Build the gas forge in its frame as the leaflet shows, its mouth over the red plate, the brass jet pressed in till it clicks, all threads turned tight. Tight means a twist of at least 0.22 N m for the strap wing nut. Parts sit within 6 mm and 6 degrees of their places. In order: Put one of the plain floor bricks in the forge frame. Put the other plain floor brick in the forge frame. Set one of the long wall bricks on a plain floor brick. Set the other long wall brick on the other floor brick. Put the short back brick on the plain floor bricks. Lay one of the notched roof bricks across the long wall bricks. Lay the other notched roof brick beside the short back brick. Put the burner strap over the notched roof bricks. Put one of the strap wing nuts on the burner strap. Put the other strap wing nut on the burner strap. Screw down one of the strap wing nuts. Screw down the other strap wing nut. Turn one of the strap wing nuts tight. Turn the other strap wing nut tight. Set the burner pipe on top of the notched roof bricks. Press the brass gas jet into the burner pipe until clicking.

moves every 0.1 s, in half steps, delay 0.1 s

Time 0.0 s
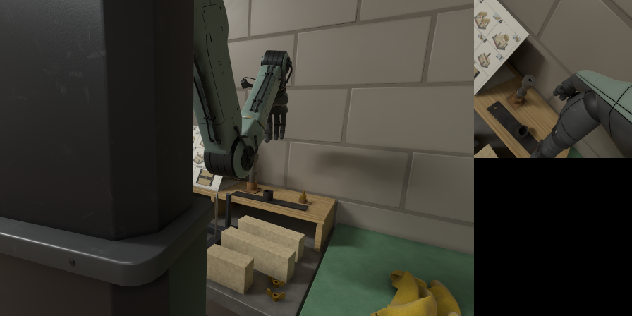C510 R529515466500600500528500596115t519487648i527625649m505626650r484626645e494521386

hold
R500494500
R500480500e502482501
R500466500e500464500
R500460500e498458499
R498466499e498462496
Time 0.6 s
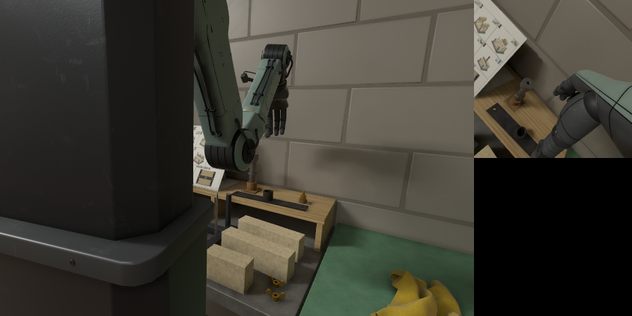C510 R529509466500600500528500596115t519487648i527625649m505626650r484626645e495514386

R500478500e498476496
hold
hold
hold
hold
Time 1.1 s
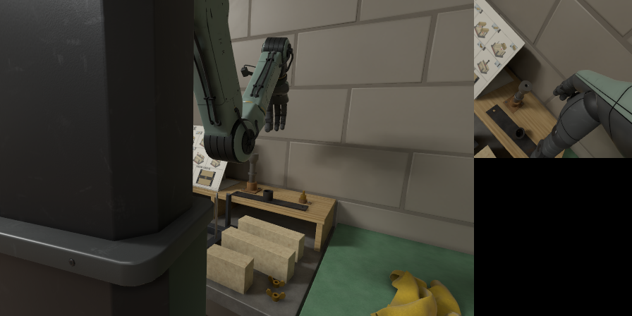C510 R529506466500600500528500596115t519487648i527625649m505626650r484626645e494511386

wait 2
R497500500
B500500499
B500500497
R499500502 B500500496
R496500502500498500500 B500500496
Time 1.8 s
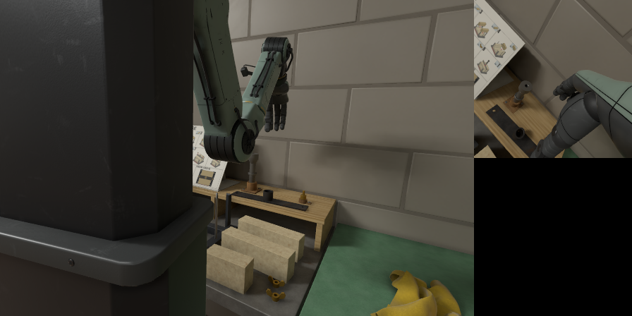C510 R529506466500600500528500596115t519487648i527625649m505626650r484626645e495511386

R495498503 B500500496
R492498503 B500500495
R490500505500498500500 B500500494
R490500505 B500500493
R489500504500498500500 B500500493
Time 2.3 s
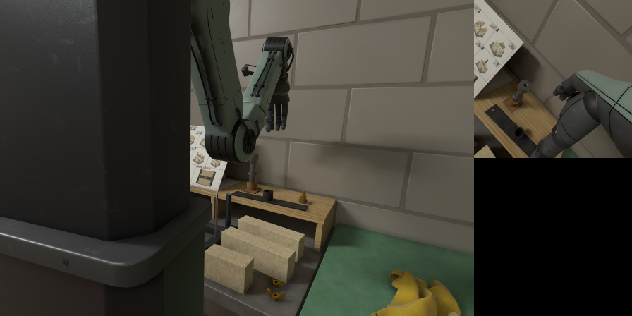C510 R530506466500600500528500596115t519487648i527625649m505626650r484626645e495511386

R488500505500496500500 B500500492
R486500507 B500500492
R485500508500498500500 B500500491
R483500507500496500500 B500500490
R482500508 B500500489
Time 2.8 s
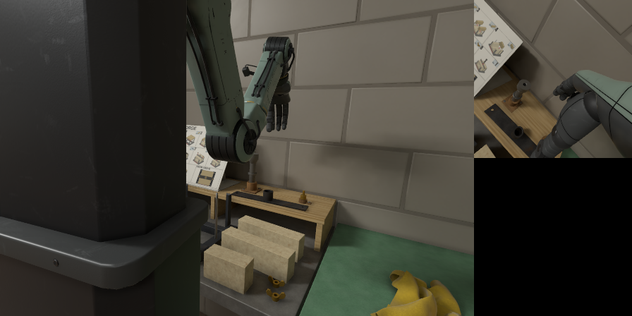C510 R530506466500600500529500596115t519487648i527625649m505626650r484626645e495511386

R481500510500496500500 B500500489
R479500508500496500500 B500500489
R478500510502494501500 B500500488
R477500511502494501500 B500500487
R477500511500496500500 B500500486
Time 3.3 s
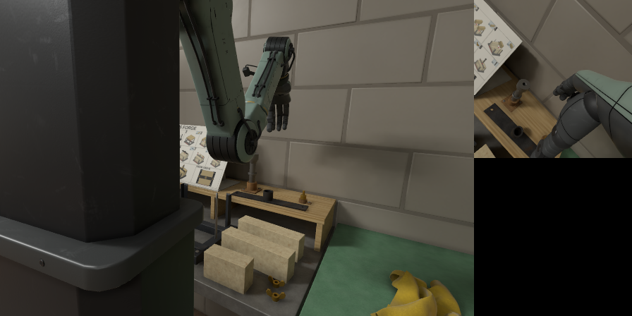C510 R531506466500600500529500596115t519487648i527625649m505626650r484626645e496511385

R475500510500496500500 B500500485
R474498512500494500500 B500500485
R473500513500494500500 B500500485
R470500513500494500500 B500500484
R470500513500492500500 B500500483
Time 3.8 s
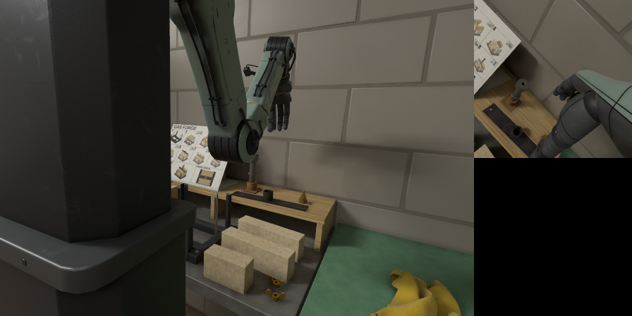C510 R531506465500600500530500596115t519487648i527625649m505626650r484626645e497512385

R468500515500492500500 B500500483
R468500515500494500500 B500500483
R467500516502494501500 B500500482
R466500515500492503500 B500500481
R466500515499492502500 B500500481
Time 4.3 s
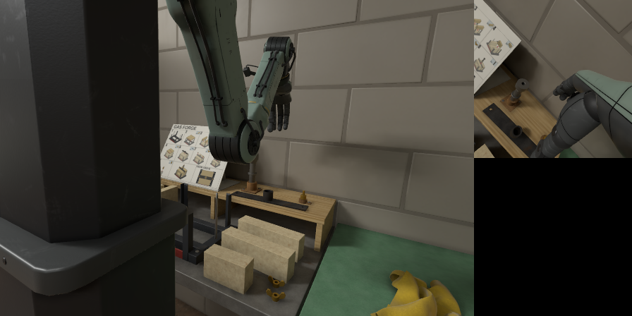C510 R531506465500600500530500596115t519487648i527625649m505626650r484626645e498511384

R464498517500492500500 B500500481
R463500518500492500500 B500500480
R461500517500492500500 B500500479
R460500518500492500500 B500500479
R460500518502492501500 B500500479
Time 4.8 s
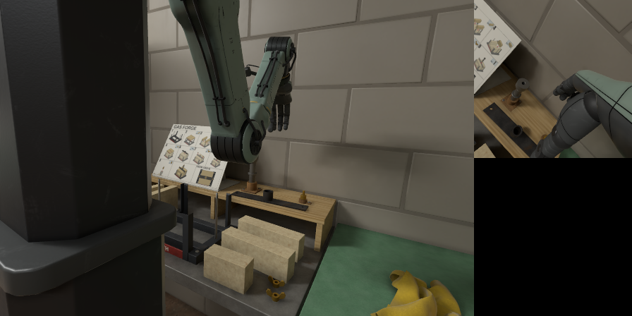C510 R531506465500600499529500596115t519487648i527625649m505626650r484626645e498511384

R460500518502492501500 B500500478
R459500520500490500500 B500500478
R459500520500490500500 B500500478
R456500520500490500500 B500500477
R456498520502490501500 B500500477
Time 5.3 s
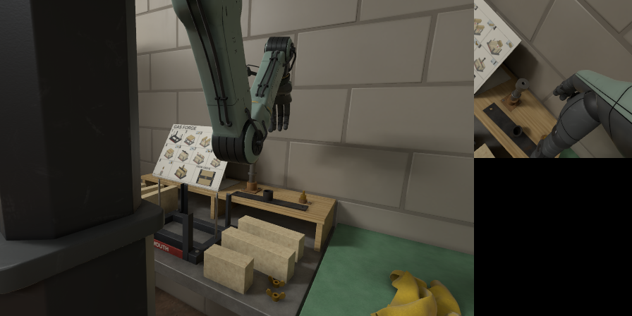C510 R531506465500600500529500596115t519487648i527625649m505626650r484626645e499511384

R456498520502492501500 B500500477
R456500520500492500500 B500500477
R453500520500490500500 B500500476
R455500521500490500500 B500500476
R455500521500490500500 B500500476
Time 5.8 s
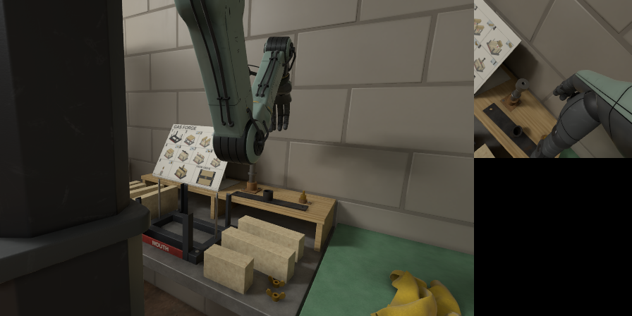C510 R531506465500600500529500596115t519487648i527625649m505626650r484626645e500511383

R453500520502490501500 B500500475
R453500520502490501500 B500500475
R452500522500490500500 B500500475
R451498523500490500500 B500500475
R451498523500488503500 B500500475
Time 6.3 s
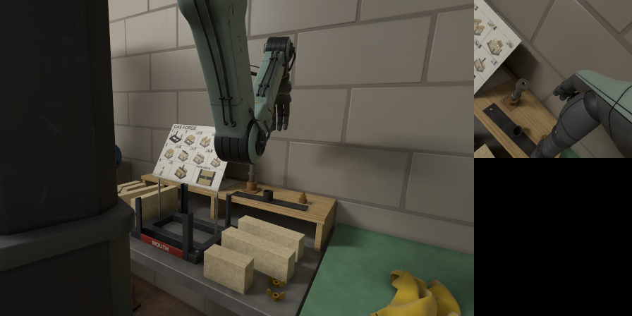C510 R531506465501600500529500596115t519487648i527625649m505626650r484626645e500511382

R452500522500488503500 B500500475
R452500522500490500500 B500500475
R452500522500490500500 B500500475
R449500522502490501500 B500500475
R449500522502490501500 B500500475
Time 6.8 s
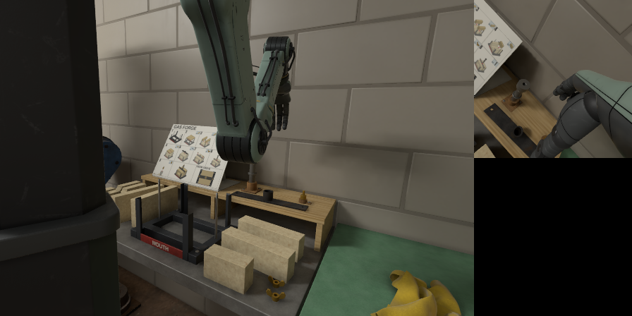C510 R531506465500600500529500596115t519487648i527625649m505626650r484626645e501511382

R452500522500490500500 B500500475
R452500522500488500500 B500500474
R452500522500488500500 B500500474
R452500522502490501500 B500500475
R449500522502490501500 B500500475
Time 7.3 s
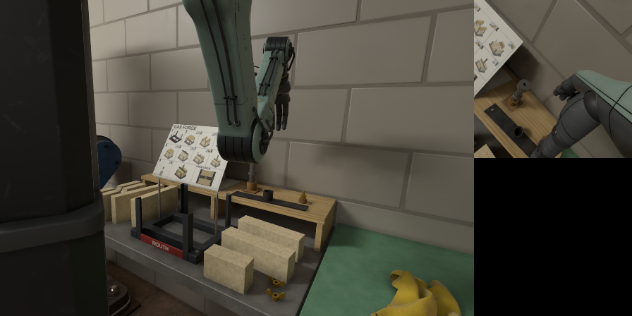C510 R530506466500600500528500596115t519487648i527625649m505626650r484626645e502510381

R449500522500490500500 B500500475
R449500522500490500500 B500500475
R452500522500490500500 B500500476
R452500522500488503500 B500500476
R450500520500488503500 B500500476
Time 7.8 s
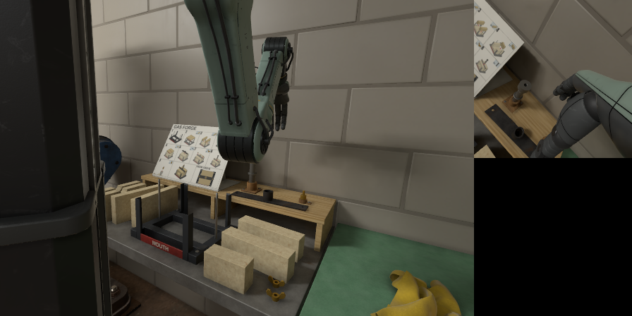C510 R529506466501600500528500596115t519487648i527625649m505626650r484626645e502510381

R453500520500490500500 B500500475
R453498520500492500500 B500500476
R452498522502490501500 B500500476
R452500522502490501500 B500500477
R453500520500490500500 B500500477
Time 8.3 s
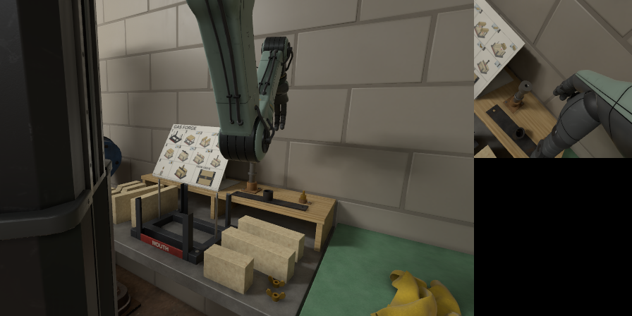C510 R529506466500600500528500596115t519487648i527625649m505626650r484626645e502510380

R454500519500490500500 B500500477
R454500519500490500500 B500500477
R454500519502490501500 B500500478
R454500519502490501500 B500500479
R457500518500490500500 B500500479
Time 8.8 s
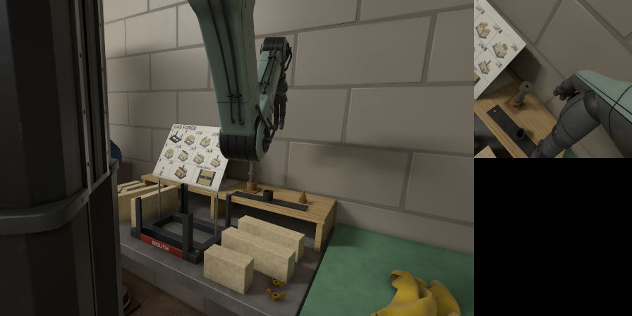C510 R528506467500600500527500596115t519487648i527625649m505626650r484626645e502509379

R457500518500490500500 B500500479
R459500517500492500500 B500500479
R459500517502492501500 B500500480
R459498517502492501500 B500500480
R459498517500492500500 B500500481
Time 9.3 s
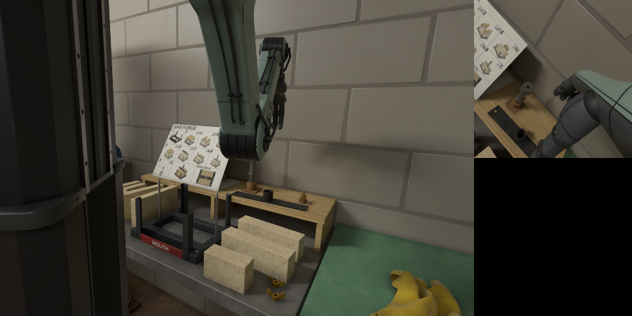C510 R527506467500600500526500596115t519487648i527625649m505626650r484626645e503509379

R461500517500492500500 B500500481
R463500515500492500500 B500500482
R463500515500492500500 B500500482
R463500515500492500500 B500500483
R466500515500492503500 B500500484
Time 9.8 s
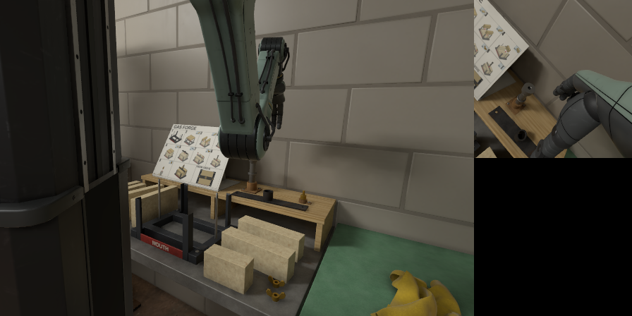C510 R526506468501600500526500597115t519487648i527625649m505626650r484626645e502508379

R467500514500492503500 B500500484
R467500514500492500500 B500500484
R468500512500494500500 B500500485
R470500511500494500500 B500500486
R470500511500494500500 B500500486
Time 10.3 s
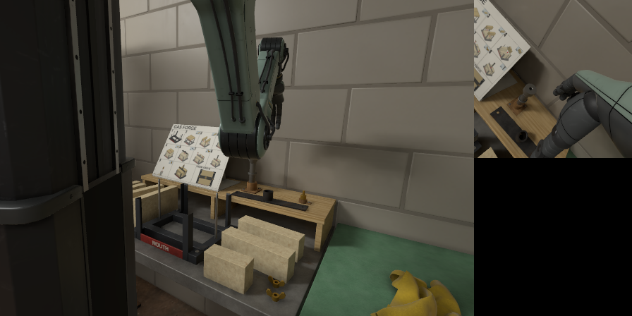C510 R525506468500600500525500597115t519487648i527625649m505626650r484626645e502508379

R471500512502494501500 B500500487
R474500512502494501500 B500500487
R475500510500494500500 B500500488
R475498510500496500500 B500500489
R475498510500496500500 B500500490
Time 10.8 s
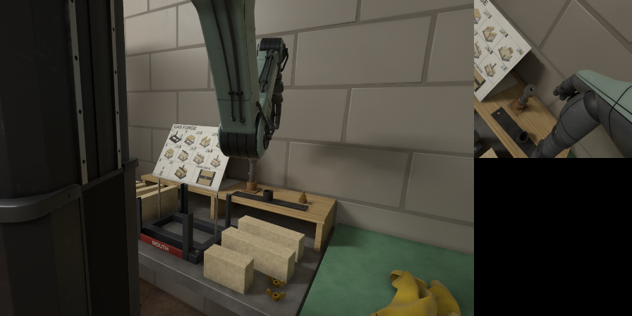C510 R524506468500600500524500597115t519487648i527625649m505626650r484626645e502507378

R476500509500494500500 B500500490
R479500508 B500500490
R481500507500496500500 B500500491
R482498508500496500500 B500500492
R482498508502496501500 B500500493
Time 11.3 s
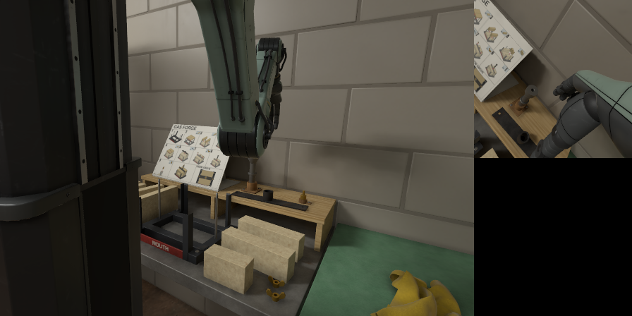C510 R523506469500600499524500597115t519487648i527625649m505626650r484626645e502507378

R483500507502496501500 B500500494
R485500505 B500500494
R486500504500498500500 B500500495
R489500504500498500500 B500500495
R489500504500498500500 B500500496
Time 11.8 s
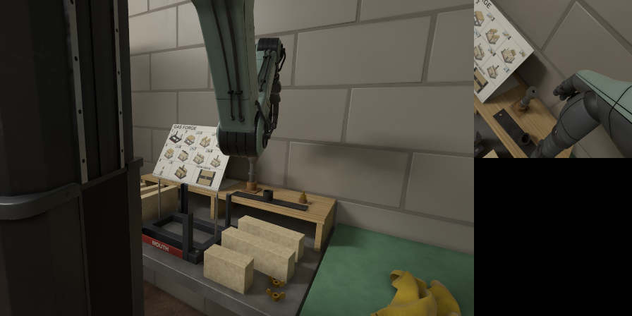C510 R522506469500600500523500597115t519487648i527625649m505626650r484626645e501507378

R492500503500498500500 B500500497
R493500502500498500500 B500500498
R493500502500498500500
R493498502
R533498486500506500500
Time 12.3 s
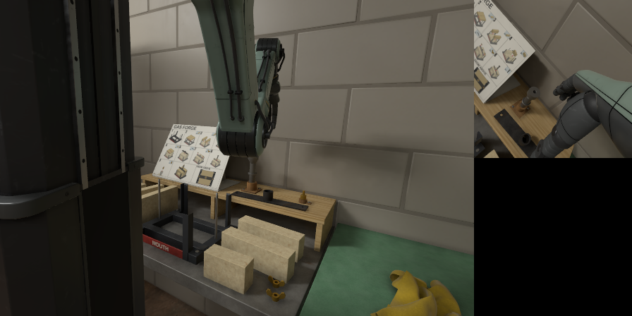C510 R521506470500600500522500598115t519487648i527625649m505626650r484626645e501507378

R562500475500512500500
R546502481 B498500500
R518500495 B497500500
R506498500 B496500500
R504498501 B495500500
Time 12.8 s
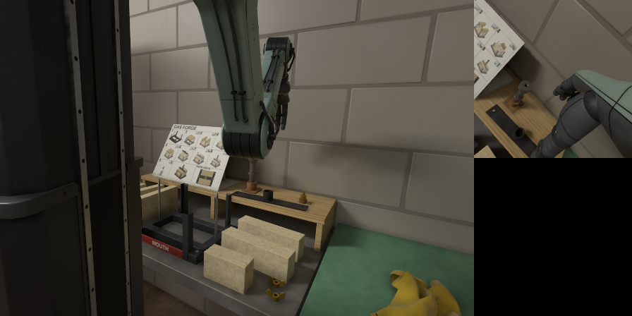C510 R530506466499600500527500596115t519487648i527625649m505626650r484626645e504507377

R510500501 B494500500
R515500498 B493500500
R520500496 B492500500
R518500497 B491500500
R517500499 B491500500
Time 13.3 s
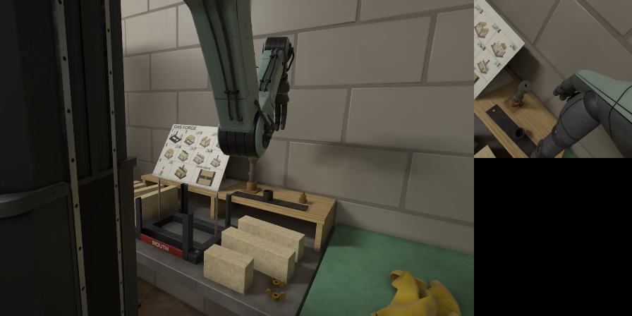C510 R529506466500600500527500596115t519487648i527625649m505626650r484626645e501506377

R518500500 B490500500
R523500498 B489500500
R525500495 B488500500
R525500495 B487500500
R527500497 B487500500
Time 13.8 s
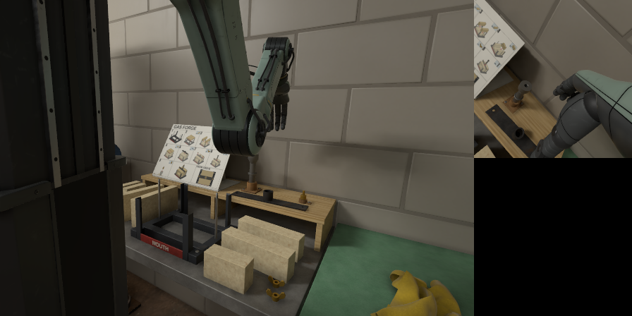C510 R529506466500600500527500596115t519487648i527625649m505626650r484626645e498506378

R528500498 B486500500
R530498499 B485500500
R531498498 B485500500
R530500497 B485500500
R532500496 B484500500
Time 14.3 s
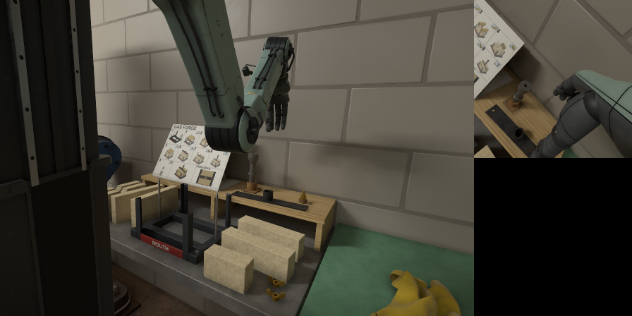C510 R529506466500600500527500596115t519487648i527625649m505626650r484626645e494504379

R534500498 B484500500
R534500498 B484500500
R534500498 B483500500
R534498498 B483500500
R534500495 B483500500
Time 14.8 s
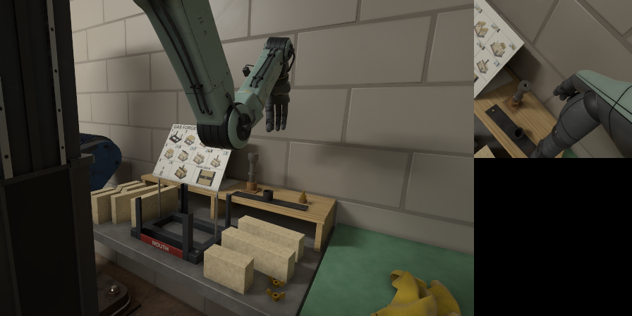C510 R530506466500600500527500596115t519487648i527625649m505626650r484626645e490502380

R534500495 B483500500
R535498496 B483500500
R535498499 B483500501
R534500498 B483500501
R532500496 B483500500
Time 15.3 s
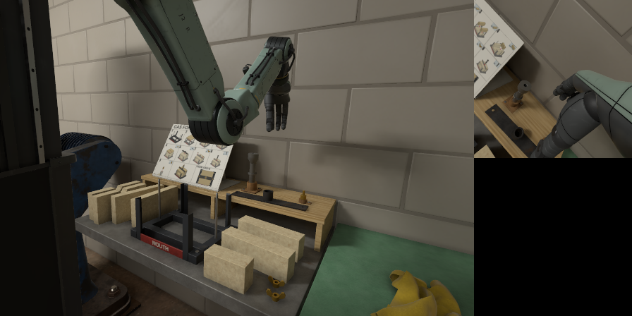C510 R530506466500600500527500596115t519487648i527625649m505626650r484626645e485500381

R532498496 B483500500
R534500498 B484500500
R532500496 B484500500
R532500496 B485500500
R531500498 B485500500
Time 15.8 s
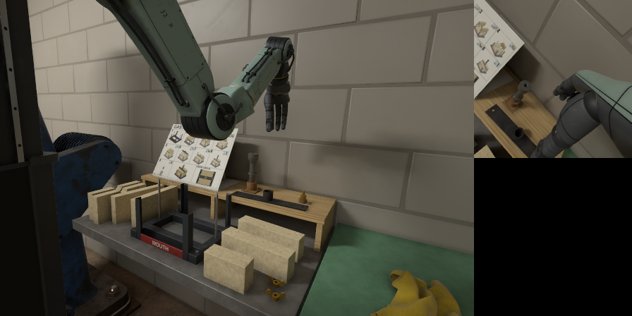C510 R530506466500600500527500596115t519487648i527625649m505626650r484626645e481498382

R528500498 B486500500
R527500497 B486500500
R527500497 B487500500
R525498498 B487500500
R523498498 B488500500
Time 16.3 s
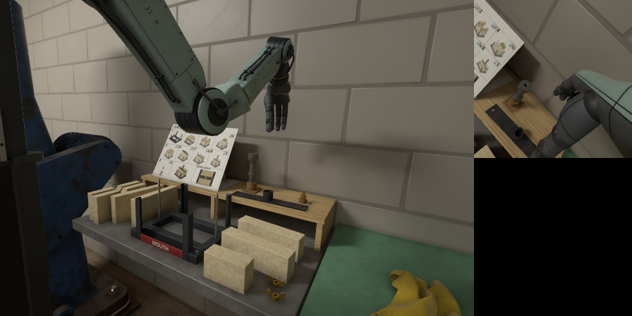C510 R530506466500600500527500596115t519487648i527625649m505626650r484626645e478495383

R523500498 B489500500
R521500497 B490500500
R518500497 B491500500
R517500499 B492500500
R517500499 B493500500
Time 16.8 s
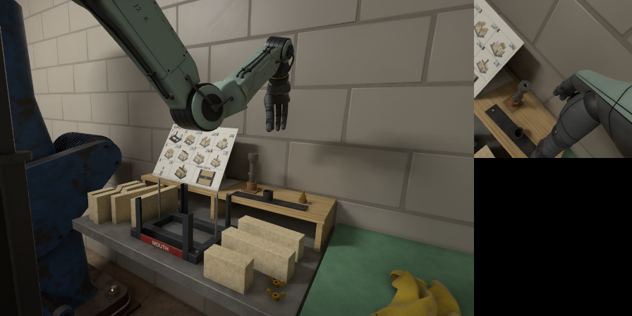C510 R530506466500600500527500596115t519487648i527625649m505626650r484626645e476493383

R514500499 B493500500
R511500499 B494500500
R510500498 B495500500
R507500498 B497500500
R506500500 B498500500
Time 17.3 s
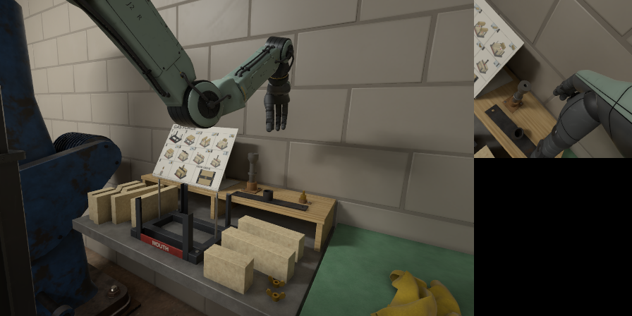C510 R530506466500600500527500596115t519487648i527625649m505626650r484626645e474492384

hold
R501500498 B499500500
R495498496500502500500 B499500501
R493498496 B500500502
B500500503
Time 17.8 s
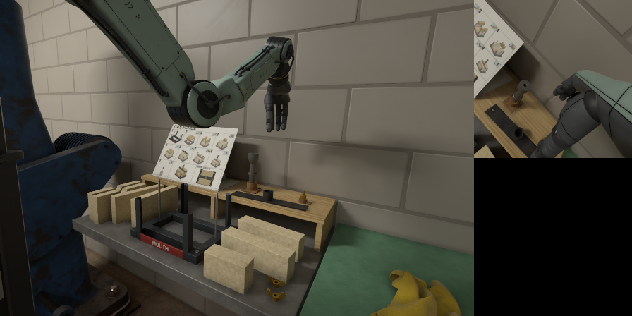C510 R529506466500600500528500596115t519487648i527625649m505626650r484626645e473493384

R503502497 B500500504
R507502495 B500500505
R507500492500502500500 B500500506
R508498491 B500500508
R509500489500502500500 B500500509
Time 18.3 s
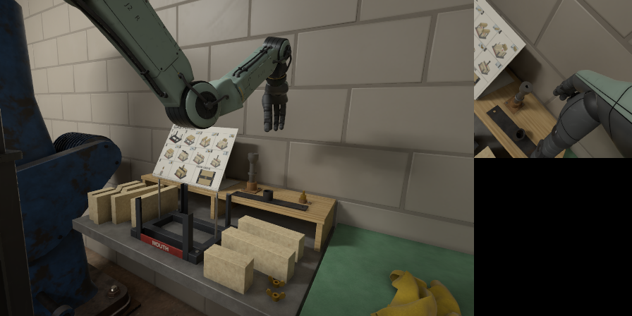C510 R528506467500600500527500596115t519487648i527625649m505626650r484626645e473493384

R513500488500504500500 B500500509
R516500485500504500500 B500500510
R519500482500504500500 B500500511
R519500482500504500500 B500500513
R520500480500504500500 B500500514
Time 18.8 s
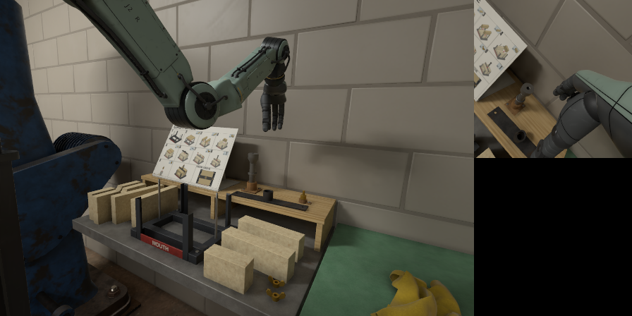C510 R527506468500600500526500596115t519487648i527625649m505626650r484626645e473493385

R521498479500504500500 B500500514
R524500476500506500500 B500500515
R528500474500506500500 B500500516
R528500474500506500500 B500500517
R529498473498506499500 B500500518
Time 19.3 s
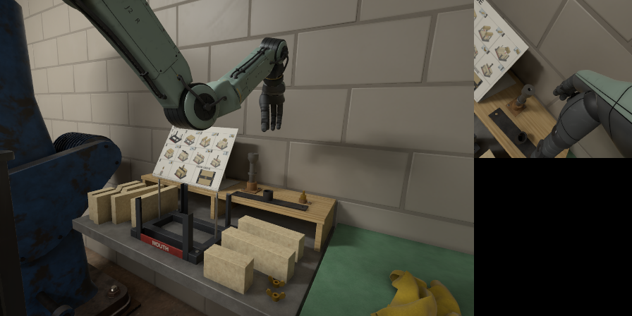C510 R526506469500600500526500597115t519487648i527625649m505626650r484626645e472494386

R529500470498506499500 B500500519
R533500468500508500500 B500500519
R535500467500508500500 B500500519
R536498465500508500500 B500500521
R536500465500508500500 B500500522
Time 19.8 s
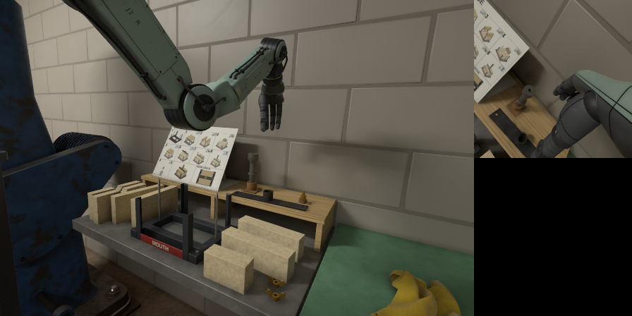C510 R525506469500600500525500597115t519487648i527625649m505626650r484626645e472494387

R537500466500508500500 B500500522
R539500465500508500500 B500500522
R541500462498508499500 B500500523
R540500460498510499500 B500500523
R541500459500510500500 B500500523
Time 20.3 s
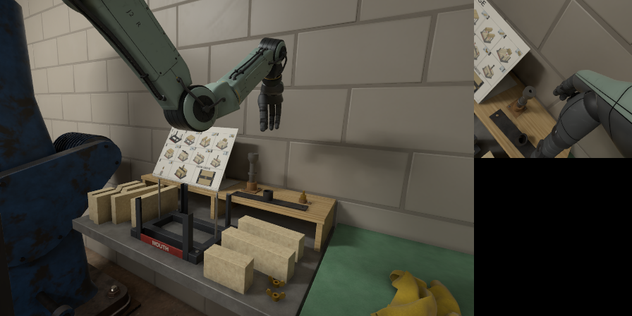C510 R525506470500600500524500597115t519487648i527625649m505626650r484626645e471495388

R544500459500510500500 B500500524
R543500460500508500500 B500500524
R543500460500508500500 B500500524
R545500457500510500500 B500500525
R545500457498510499500 B500500525
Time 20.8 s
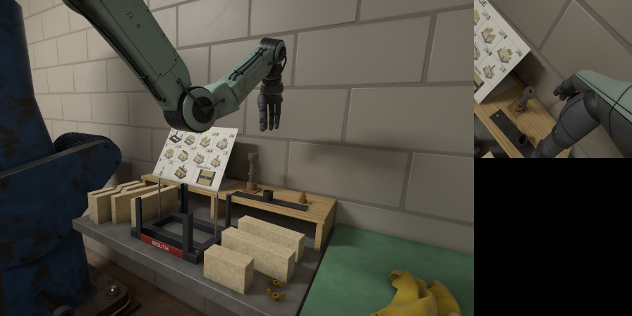C510 R524506470500600500524500597115t519487648i527625649m505626650r484626645e471495388

R545500457498510499500 B500500525
R545500457500510500500 B500500525
R547500456500510500500 B500500525
R547500456500510500500 B500500525
R547500456500510500500 B500500525
